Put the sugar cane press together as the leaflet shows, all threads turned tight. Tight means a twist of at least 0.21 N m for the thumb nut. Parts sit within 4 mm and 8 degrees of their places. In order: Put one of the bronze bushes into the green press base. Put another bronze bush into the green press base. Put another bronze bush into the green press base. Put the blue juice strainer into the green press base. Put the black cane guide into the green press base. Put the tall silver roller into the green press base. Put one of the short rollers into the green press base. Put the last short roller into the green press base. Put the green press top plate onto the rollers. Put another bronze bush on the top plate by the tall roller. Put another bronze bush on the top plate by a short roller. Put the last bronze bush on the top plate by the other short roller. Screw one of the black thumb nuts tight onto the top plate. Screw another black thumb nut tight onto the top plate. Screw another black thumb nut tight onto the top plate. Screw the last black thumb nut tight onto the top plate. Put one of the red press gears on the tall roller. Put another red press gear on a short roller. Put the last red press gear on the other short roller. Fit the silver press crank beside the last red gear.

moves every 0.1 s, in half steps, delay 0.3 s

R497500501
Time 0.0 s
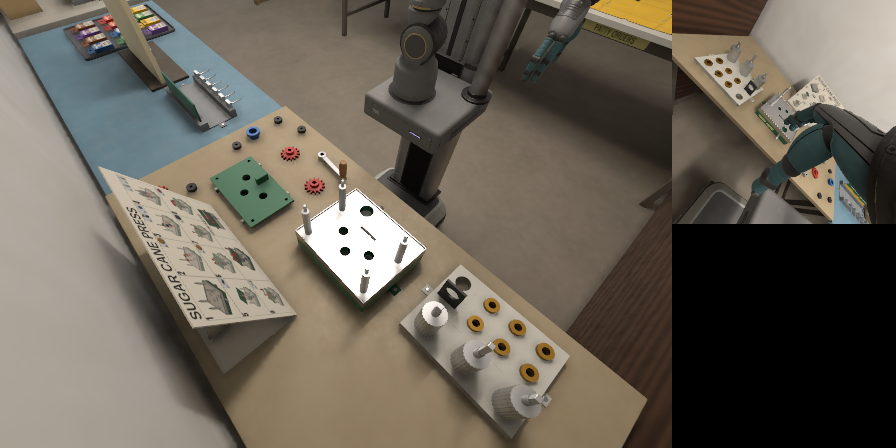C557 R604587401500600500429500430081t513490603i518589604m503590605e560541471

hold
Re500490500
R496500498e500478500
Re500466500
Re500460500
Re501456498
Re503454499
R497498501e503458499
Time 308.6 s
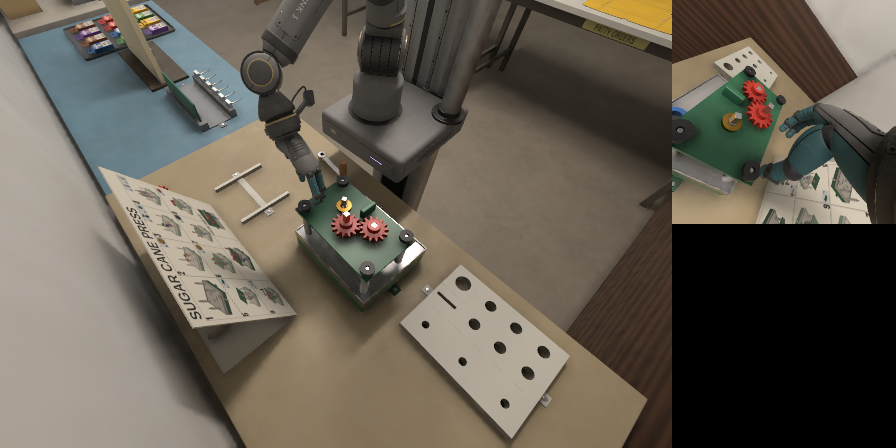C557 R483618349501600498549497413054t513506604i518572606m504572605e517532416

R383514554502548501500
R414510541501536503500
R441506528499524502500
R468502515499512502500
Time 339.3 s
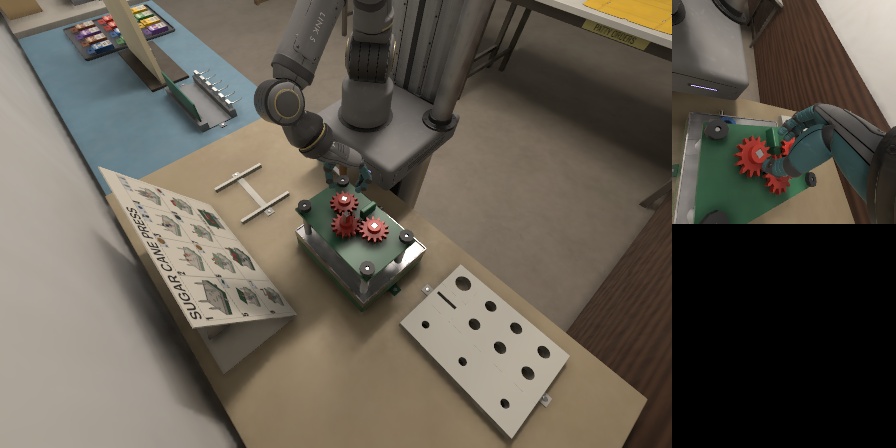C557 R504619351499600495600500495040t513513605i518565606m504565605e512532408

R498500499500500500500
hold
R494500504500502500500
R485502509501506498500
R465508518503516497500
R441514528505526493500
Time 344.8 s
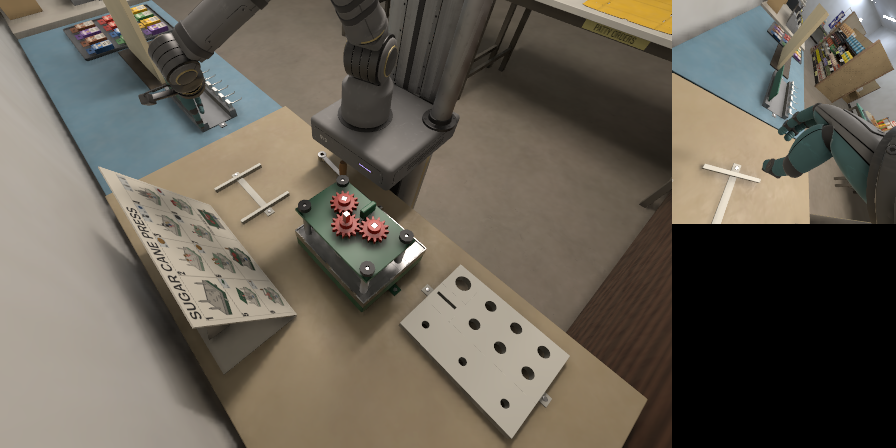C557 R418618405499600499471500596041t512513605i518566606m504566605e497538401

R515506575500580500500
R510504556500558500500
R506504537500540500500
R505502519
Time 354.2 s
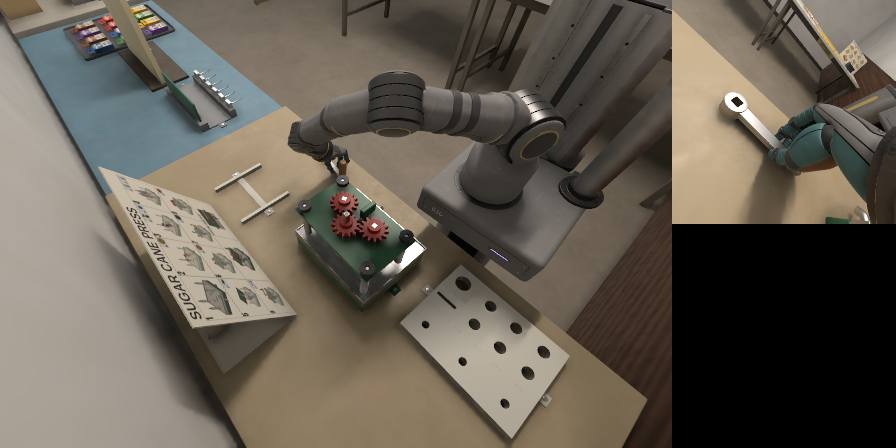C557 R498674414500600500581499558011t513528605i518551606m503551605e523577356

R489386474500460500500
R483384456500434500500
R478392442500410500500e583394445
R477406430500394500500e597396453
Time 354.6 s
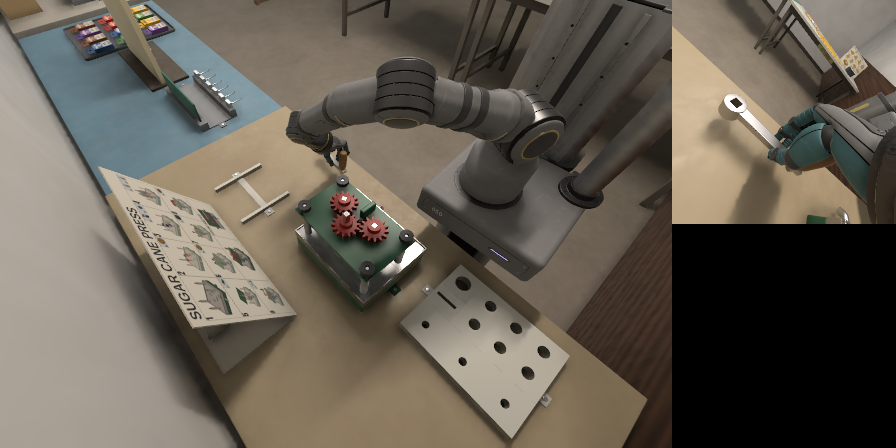C557 R498664413500600500578500562011t514528604i518551607m503551605e525571354

R477418424499386497500
R478428422501382498500
R480434421501382498500
R483440420500382500500
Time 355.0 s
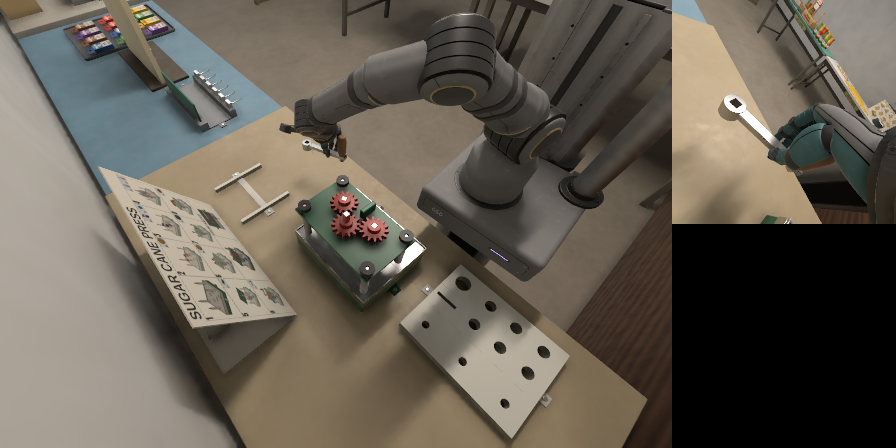C557 R495646404499600500538500592011t514528604i518551607m503551605e538554345

R488442419498382499500
R489444420498382499500
R491446421498382499500
R494448420500382500500
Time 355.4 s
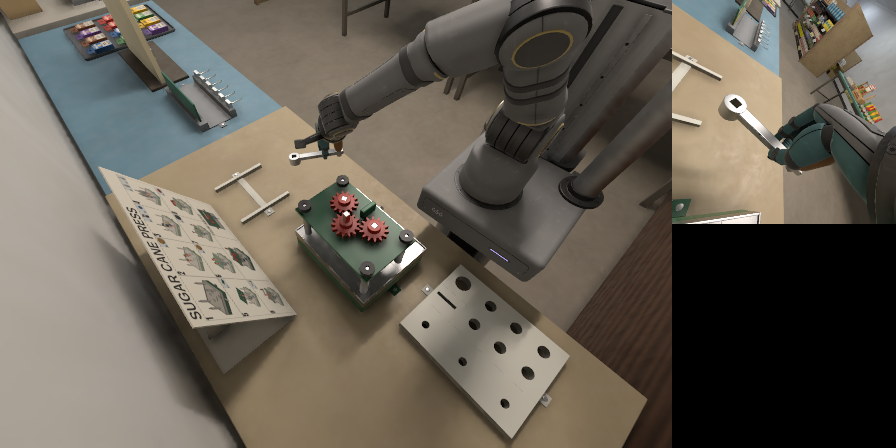C557 R491635391500600500471499596011t514528604i518551607m503551605e556540344

R496450420500384500500
R498450421500386500500
R499448422500386500500
R503450419500384500500
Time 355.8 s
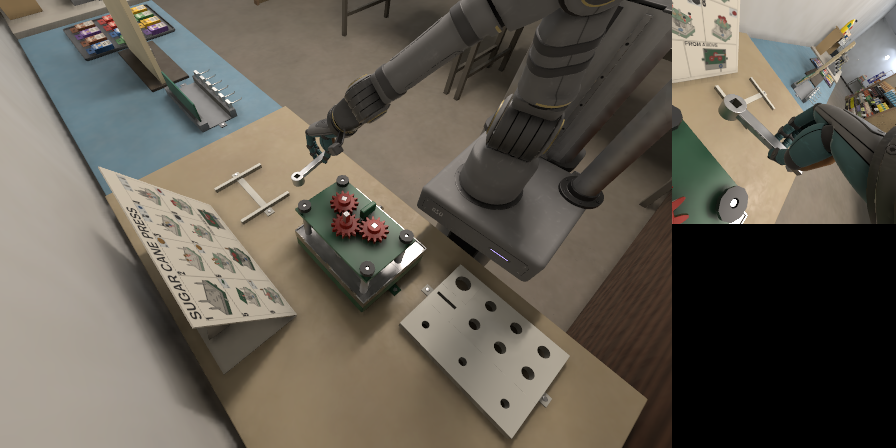C557 R490626377500600500417500556011t514528604i518551607m503551605e572530357

R505456420500384500500
R508466421498388499500
R508480432499402497500
R508494443499420497500e454582619
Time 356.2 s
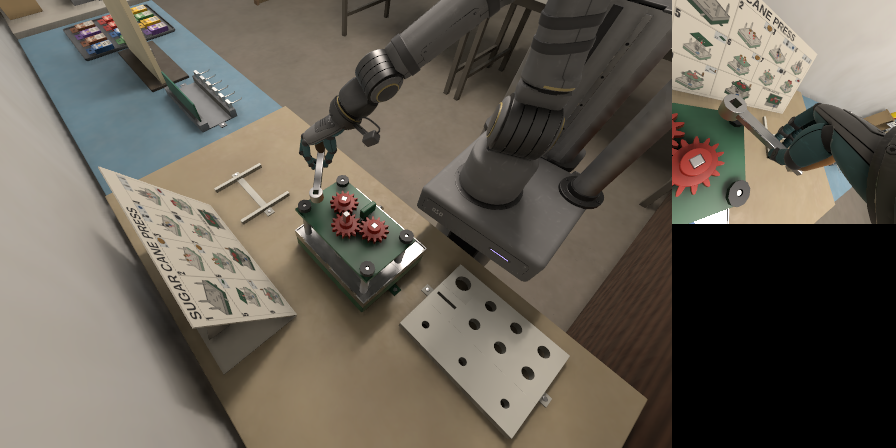C557 R491618364500600501400500493011t514528604i518551607m503551605e582530377

R505512461498446499500e459558574
R503524477498470499500e470536537
R501522492e484514513
R499512497e492504503
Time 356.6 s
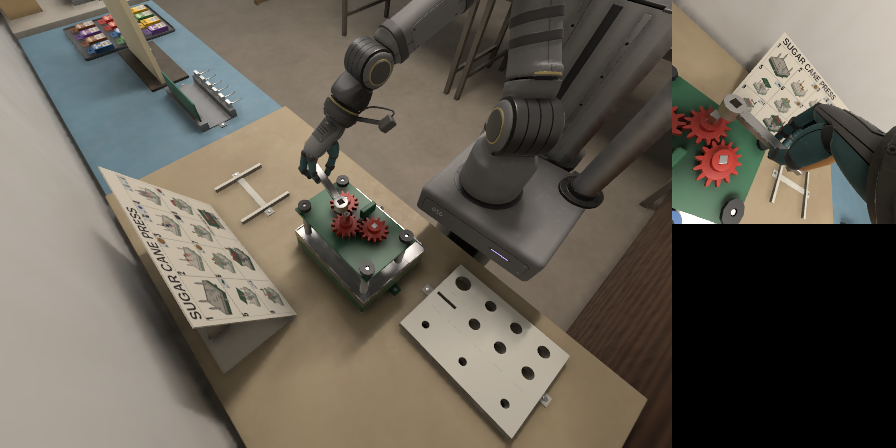C557 R492615353500600500418500442011t514528604i518551607m503551605e579541403

Re497500501
hold
hold
R500500500495500502500
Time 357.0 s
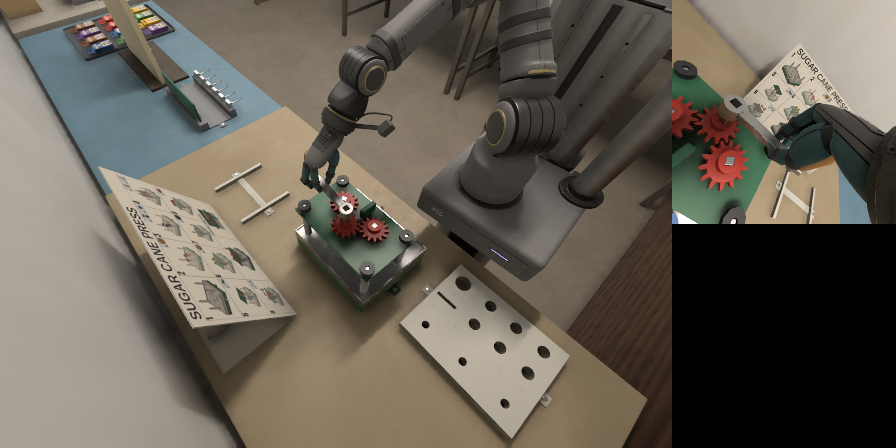C557 R492618351500600500424500435011t514528604i518551607m503551605e575546408

R501502503490498504500
R501502503484498507500
R501502503484498507500
hold
hold
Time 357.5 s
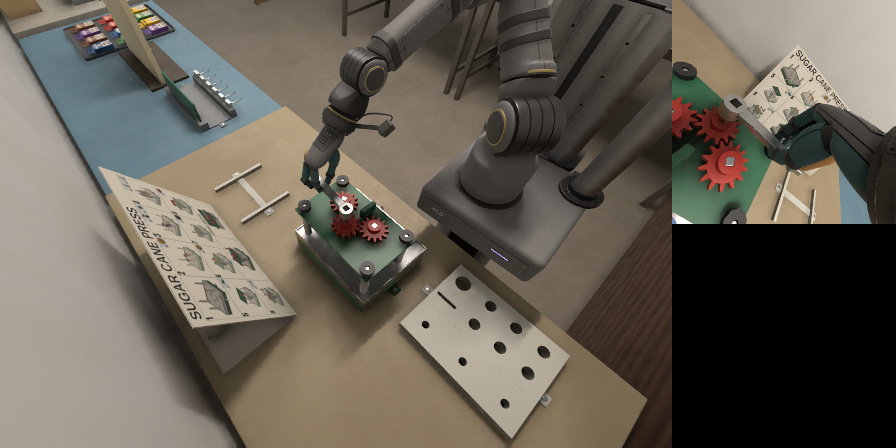C557 R492619351499600496424497435011t514528604i518551607m503551605e575547409

hold
hold
hold
hold
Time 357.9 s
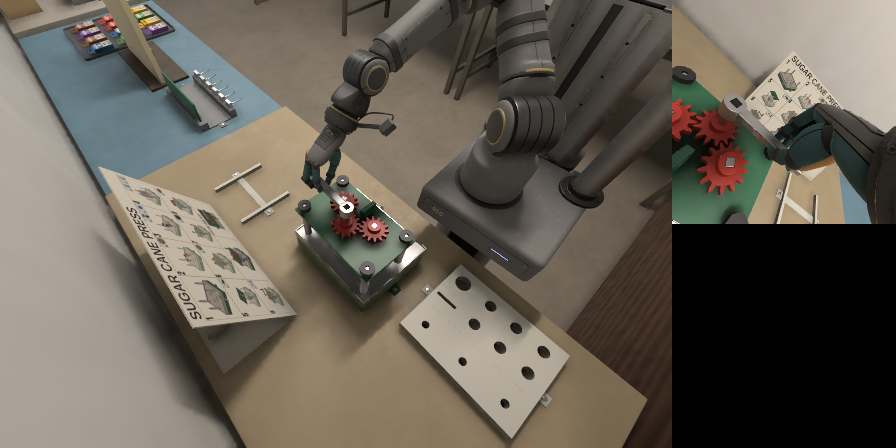C557 R493619352496599491425491435011t514528604i518551607m503551605e576551413

R498500499
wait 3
R500502500498500499500
R500504500
R500506500
hold
R501506498
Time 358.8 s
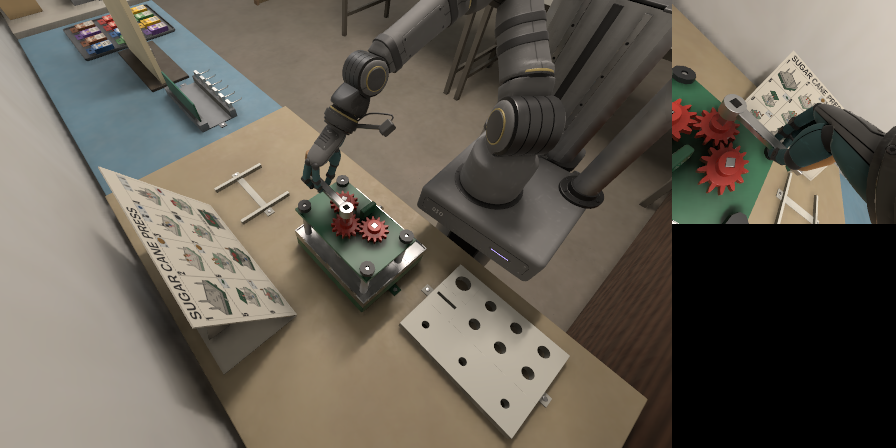C557 R493619352497599490425491435011t514528604i518551607m503551605e576551413

hold
R498504499
R498502499
hold
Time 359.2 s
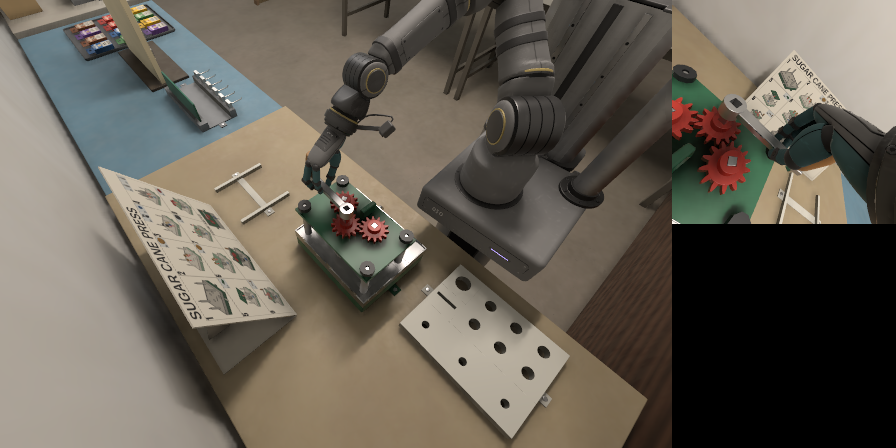C557 R493620352497599490425491435011t514528604i518551607m503551605e576551413

hold
hold
R495502496501492503500
R492506493503486503500
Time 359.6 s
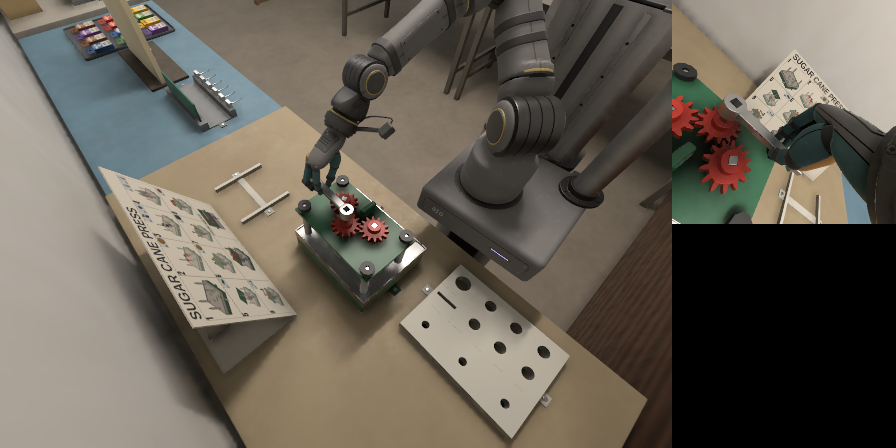C557 R493621352497599490425491435011t514528604i518551607m503551605e576551413

R492510493503486503500
R496512494
R499514497
R501514498
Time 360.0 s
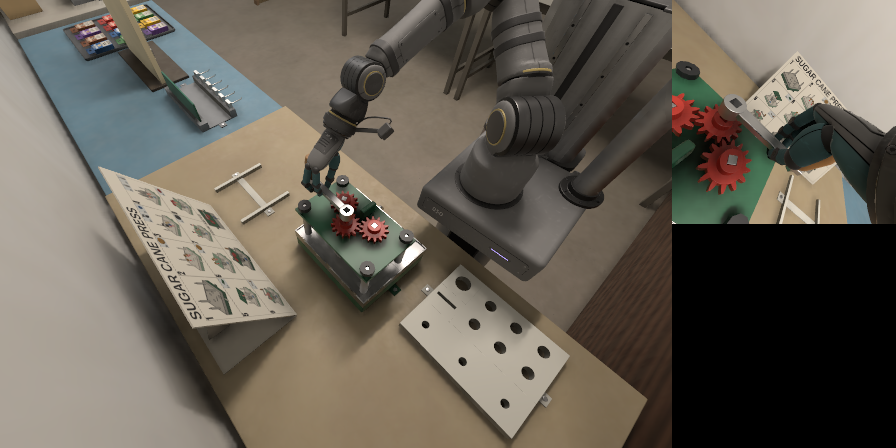C557 R492622351496599490428490431011t514528604i518551607m503551605e575553414

R498514499
R499512497
R499508497
hold
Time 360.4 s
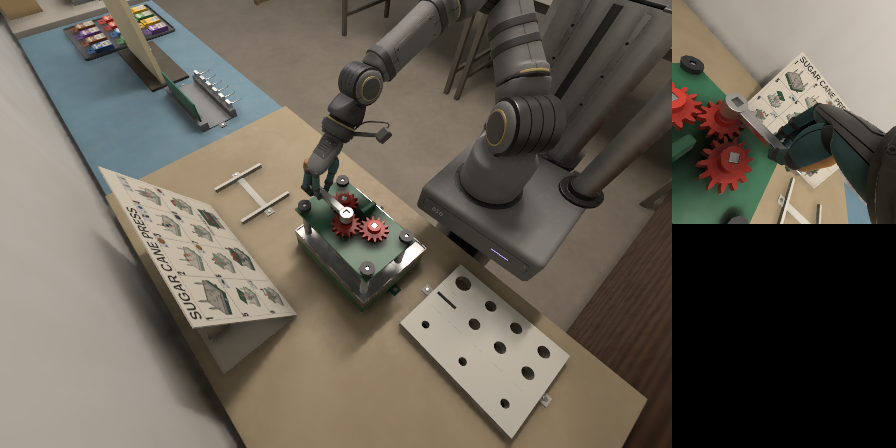C557 R492624351496599491430490430011t514528604i518551607m503551605e573554415

hold
R500500500
hold
hold
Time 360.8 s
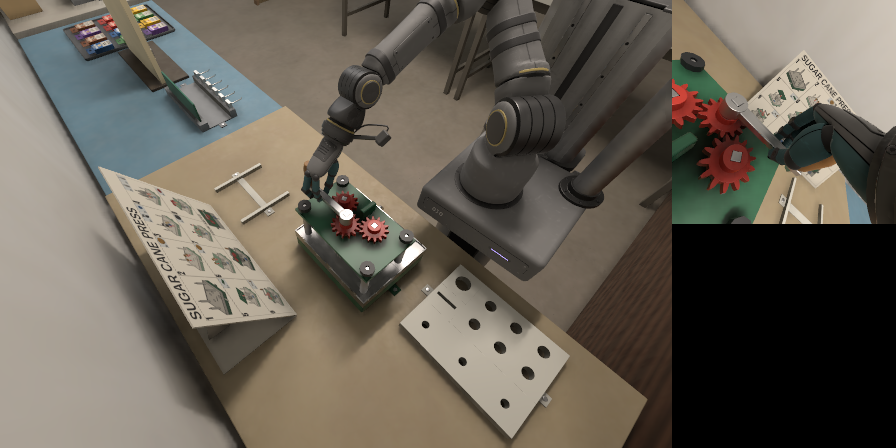C557 R492626351496599491429490430011t514528604i518551607m503551605e572554415

Re500494494
Re500476478
Re501462466
Re500454457
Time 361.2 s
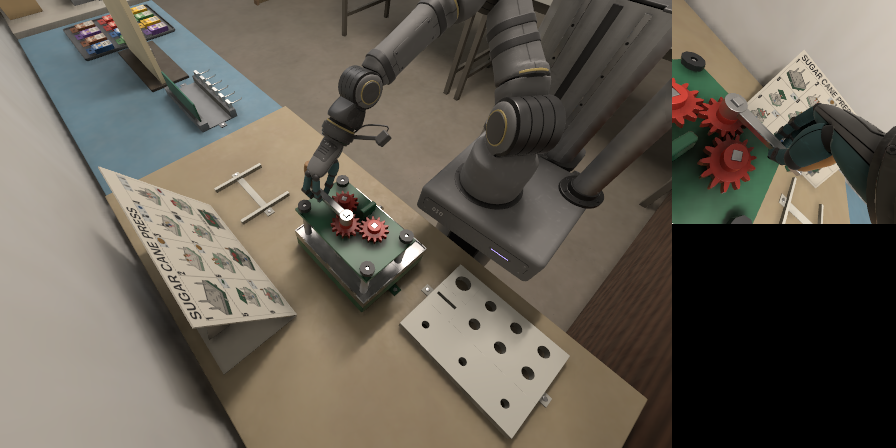C557 R492626351496599491430490430011t514528604i518551607m503551605e572554415

Re499456454
Re499460454
Re499464454
Re497466454
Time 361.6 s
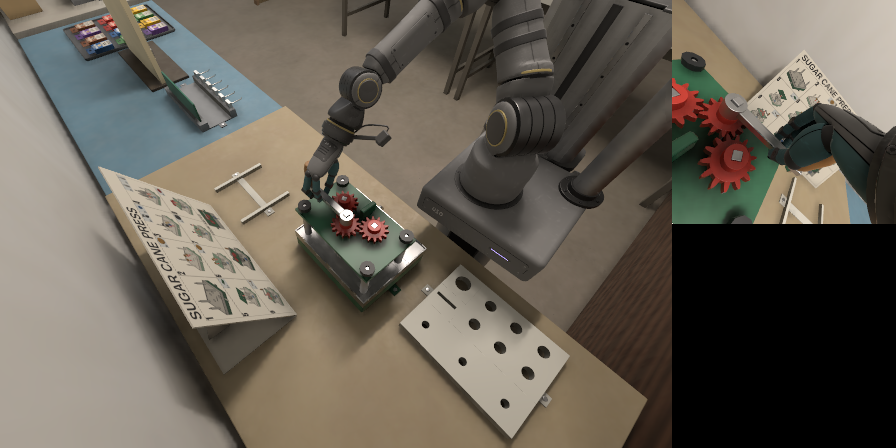C557 R492626351496599491430490430011t514528604i518551607m503551605e572549410

Rt501512496i499493498m500496498e498470458
Rt500502500i500499500m500499500
Rt500499500i500501500m500501500
R498498499500502500500t500499500i500501500m500501500
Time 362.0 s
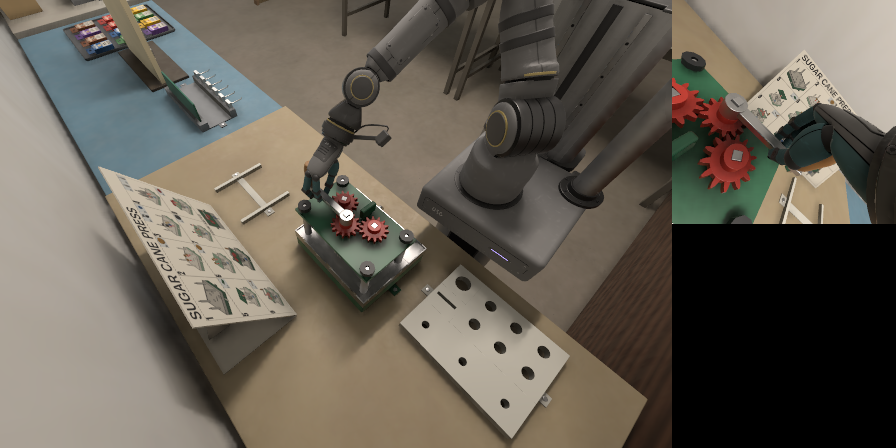C557 R492626351496599491430490430011t514528604i518551607m503551605e572543403

Rt500499500i500502500m500502500
R499496497t500498500i500503500m500503500
R499492497500502500500t500493499i500508499m500507500
R501478498t500487499i500512499m500512500
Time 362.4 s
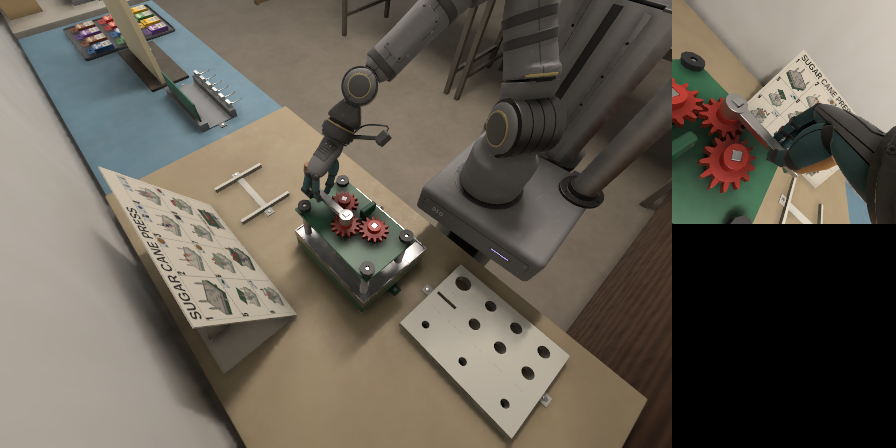C557 R492626351496599491429490430015t514525605i518553607m503552606e572540399

R501456503t499484500i500514499m501515500
R505424509t499486500i499513499m501515500
R514398525m500509499
R533388552498498499500
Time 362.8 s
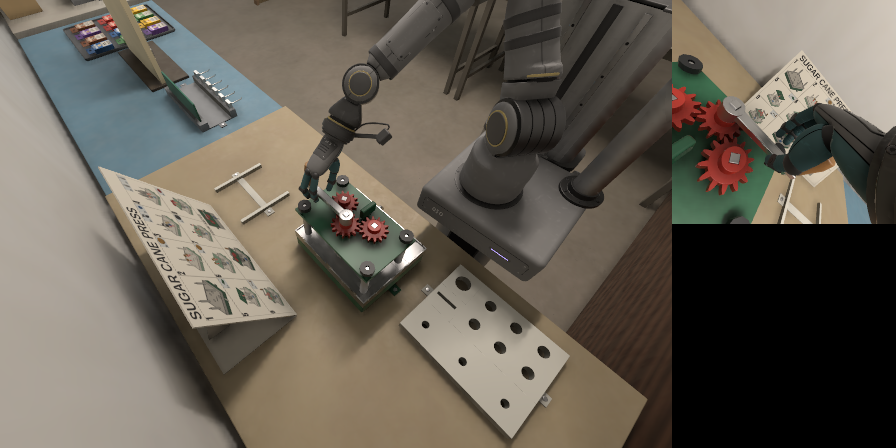C557 R492624351495599491429490431033t513517604i518563606m503562606e573540399

R550392579m500501500
R560404596
R559424593501498498500
R545456570
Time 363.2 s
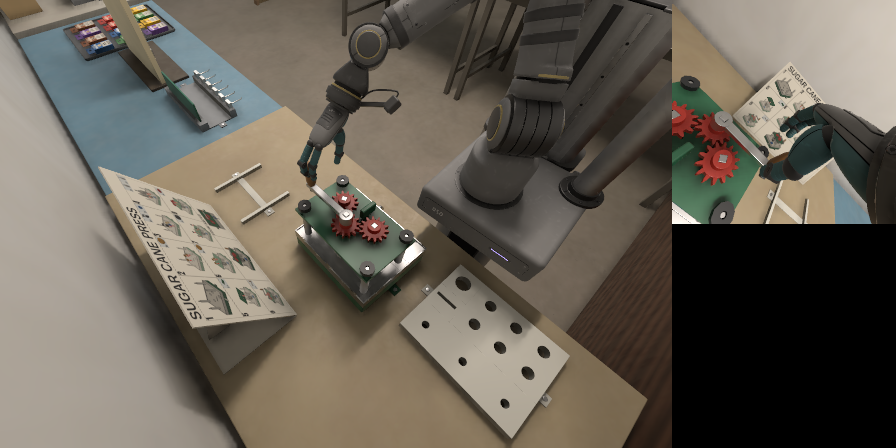C557 R495608356495599491429490431055t512506604i517573605m503573605e583536396

R529480546
R512496522
hold
hold
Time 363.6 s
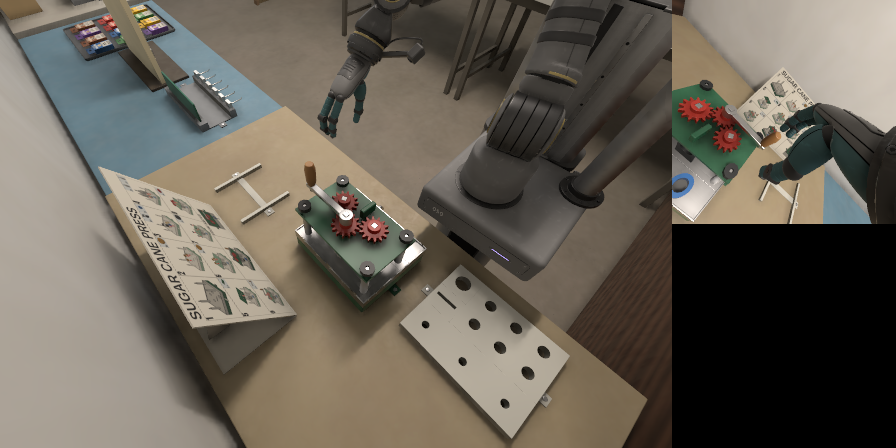C557 R504596370495599490429490430056t512505604i517573605m503573605e598539398

hold
hold
hold
hold
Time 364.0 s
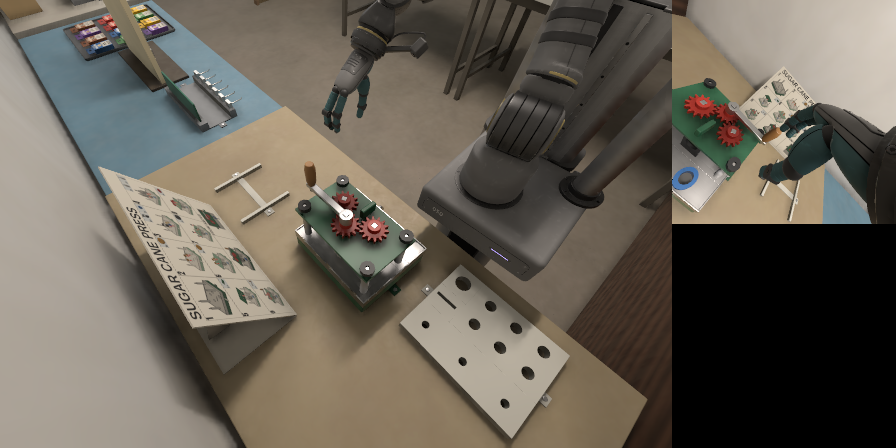C557 R505596372496599490429490430056t512505604i517573605m503573605e600540398

hold
hold
hold
hold
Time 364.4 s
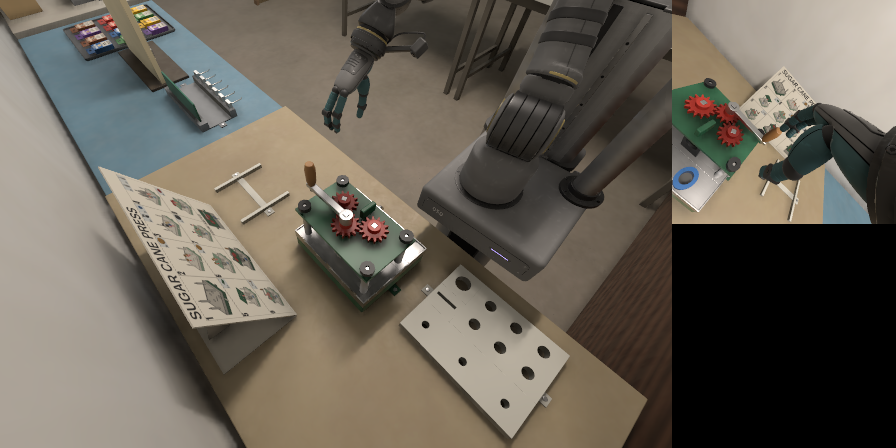C557 R505596372496599490429490430056t512505604i517573605m503573605e600540398

hold
hold
hold
hold
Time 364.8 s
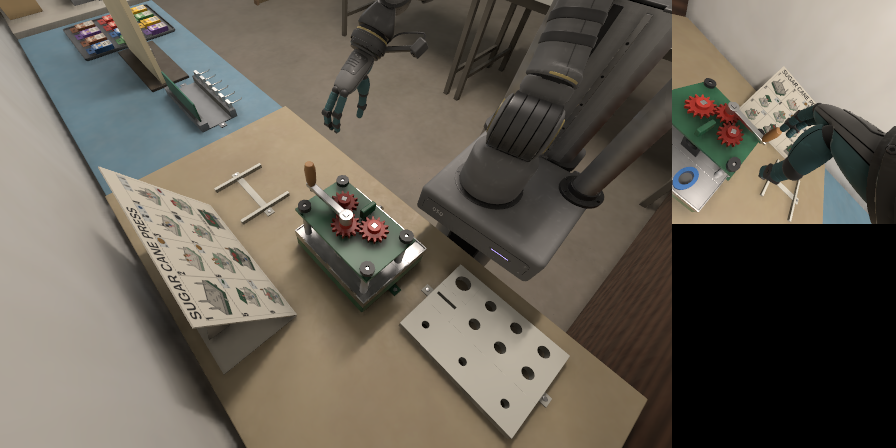C557 R505596372496599490429490430056t512505604i517573605m503573605e600540398

done
